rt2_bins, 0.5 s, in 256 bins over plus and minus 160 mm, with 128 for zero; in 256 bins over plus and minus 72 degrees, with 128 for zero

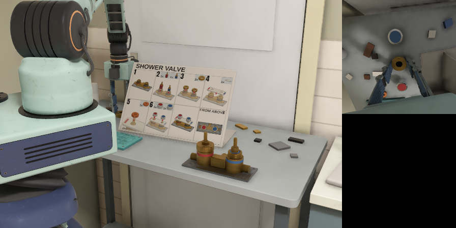R 421 500 25, 0 0 -100, 56 -83 0, 46. Base. Camera -193 -702 450, 54 78 -31, 82 -57 -1

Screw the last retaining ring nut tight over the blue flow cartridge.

0 128 128 188 128 128 128 181 128 128 128
